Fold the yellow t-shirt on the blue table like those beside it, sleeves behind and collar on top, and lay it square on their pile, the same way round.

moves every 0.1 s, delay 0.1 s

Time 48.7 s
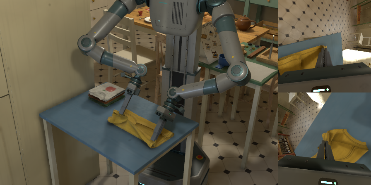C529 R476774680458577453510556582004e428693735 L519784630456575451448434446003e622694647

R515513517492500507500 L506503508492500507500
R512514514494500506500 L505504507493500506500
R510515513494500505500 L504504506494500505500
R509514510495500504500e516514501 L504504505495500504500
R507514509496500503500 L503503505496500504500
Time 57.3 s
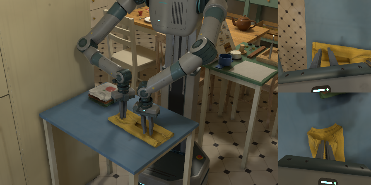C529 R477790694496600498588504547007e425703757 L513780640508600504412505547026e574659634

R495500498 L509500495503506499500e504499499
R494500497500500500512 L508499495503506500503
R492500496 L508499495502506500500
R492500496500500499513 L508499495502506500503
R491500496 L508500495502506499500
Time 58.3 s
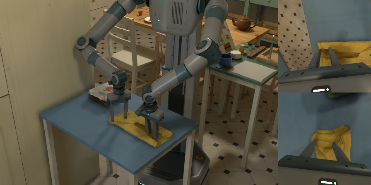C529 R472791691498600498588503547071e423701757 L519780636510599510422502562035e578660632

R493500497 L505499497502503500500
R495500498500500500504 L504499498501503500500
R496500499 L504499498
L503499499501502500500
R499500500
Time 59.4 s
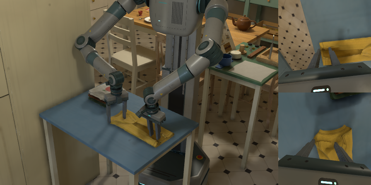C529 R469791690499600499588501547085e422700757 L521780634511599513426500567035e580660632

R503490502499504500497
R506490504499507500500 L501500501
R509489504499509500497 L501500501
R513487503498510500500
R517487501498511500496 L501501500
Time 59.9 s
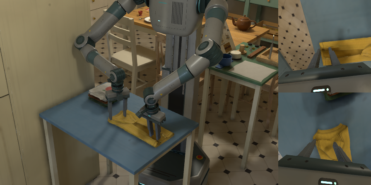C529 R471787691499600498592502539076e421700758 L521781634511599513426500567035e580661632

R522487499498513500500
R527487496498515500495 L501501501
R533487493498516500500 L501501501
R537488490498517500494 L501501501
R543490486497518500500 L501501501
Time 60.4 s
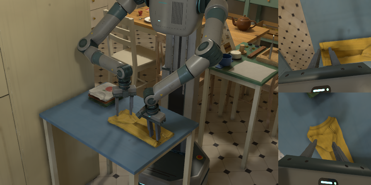C529 R481781689498600495598503519061e425703756 L521781634511599513426500567035e580661632

R548491483497519500494e536519474 L501501501
R552493480497519501500e542519471 L501501501
R555495477497520500495e548519469 L501501501
R557497475497520500500 L501501501
R556499474497520500494 L500501501
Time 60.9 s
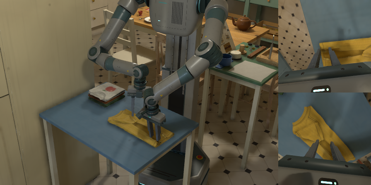C529 R502778680496600492599503490050e441712746 L521782634511599513426500567035e580662633

R555500473496520500500 L500501501
R553502473496519500495 L500501501
R549503473496519500500
R545504473497518500497e551504477 L500501501
R539505476497517500500
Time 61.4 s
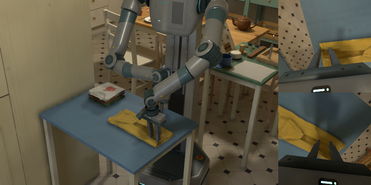C529 R525779668493599489592502461036e466719735 L522783634511599513426500567035e579662633

R534506478497516500500 L500501501
R528506481497515500500
R524505483497513500500 L500500501
R519505486497511500500
R514504488497510500500
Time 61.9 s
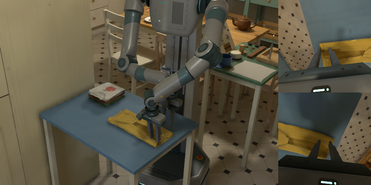C529 R538782659490599488581501441036e484719728 L522784634511599513426500567035e579663633

R509504491498509500500
R507503494498507500500 L500500502
R504502497
hold
hold
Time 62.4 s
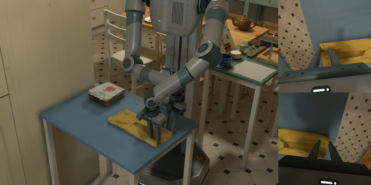C529 R542784655488598487574500433036e492719726 L522784634511599513426500567035e579663633

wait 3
R499499501 L499498501
hold
hold
R498501501 L499501502
R498503501 L499503502
R498506502 L498506503
R498508502 L498508502
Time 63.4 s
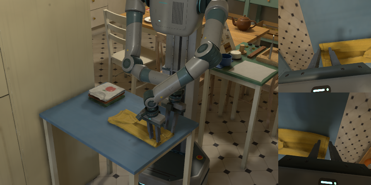C529 R541785655488598487574500433036e491719726 L521785634511599513426500567035e579664633

R498510502 L498510503
R498510501 L498511503
R498510501 L498511502
R498509501 L498510502
R498508501 L499508502
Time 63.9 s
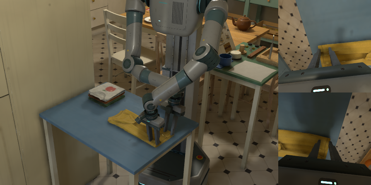C529 R541790655488598487574500433036e492720727 L520790635511599513426500567035e577667635

R499506501 L499506502
L499503502
R499502502500501500494 L499501502499500500495
R498502502 L498501503e493500502
R497501503500500499490 L498501503500500500493
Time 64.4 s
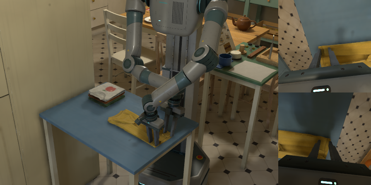C529 R541791655488598487574500433030e492720728 L520792635511599512426500567030e576670636

R496501504 L497501504
R496501504500500500490 L497501504500500500494
R496501505500500500490e495500499 L496501505
R496501504500500500496 L497501505500500500494
R495501505 L497501505
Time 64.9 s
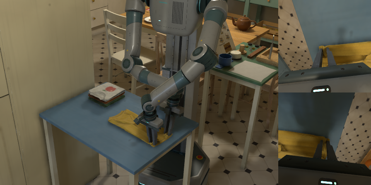C529 R539791656489598487574499433013e491720729 L519792636511599512426500567013e575669637

R495501505500500500494 L497501505500500500495
R495501505 L496501505
R496501505501500500503 L496501505
hold
hold
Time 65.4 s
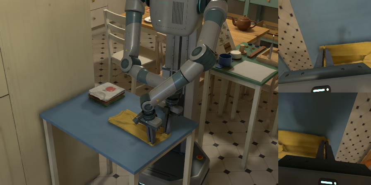C529 R538791657489599487574499433006e489721729 L518792637512599512426501567007e574669637

L499501502500500500496
R499501502500500500495
hold
R499501502
hold
hold
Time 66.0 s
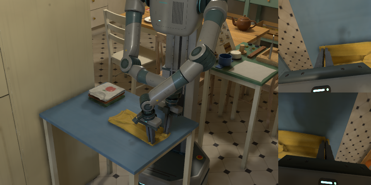C529 R538791657489599487574499433004e489721729 L518792637512599512426501567006e573669637

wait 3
R498495503 L499494503
R497488504499500500500 L498487504
R496480505499500499500 L496480505499500499500
R495475506498500498500 L495475506498500498500
R492472509498500497500 L493471509498500497500
R490469511497500497500 L490468510497500496500e485478498
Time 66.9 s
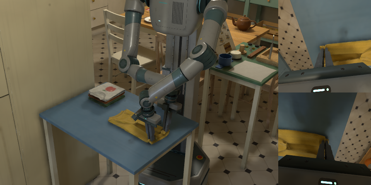C529 R537786658490598486574498433004e486721731 L517786638512599511426502567006e573665636

R487467513496500496500 L488467513497500495500e480476500
R484466514496501495500 L485465515496500495500
R481466517496501495500e468501514 L483465517495500494500
R480467520495500494500 L480466519495500494500
R478469522495500494500 L478469522495500494500
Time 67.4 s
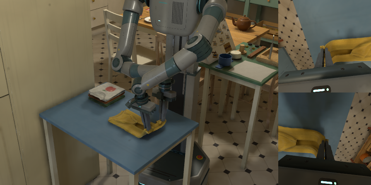C529 R531773663496598480573489433004e475723736 L511772643519598505426511566006e566654635

R476472523495500494500 L477471523495500493500
R475476524495500494500 L476475524494500493500
R475479524494500494500 L475479524494500493500e460490521
R476484523495500494500 L477484523495500494500e461494522
R478487521495500494500 L478487521495500494500
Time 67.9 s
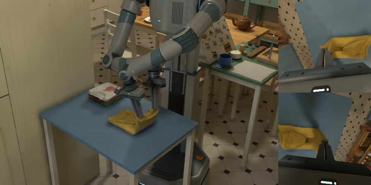C529 R521761673505596472572477434004e460724748 L501761653528596497428523565006e551648641

R480491519496500495500 L481490518496500495500
R483494516496500496500e474496527 L484493516496500496500
R487496513497500497500 L488496513497500497500
R491497510498500498500 L491497510497500498500e487508512
hold
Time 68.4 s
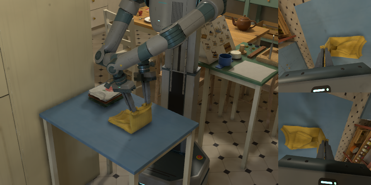C529 R512757681512593466570468436004e449723761 L493757660535593492430532563006e538647650

R499499503
L501499501
L501499501500500500500
L501499501
hold
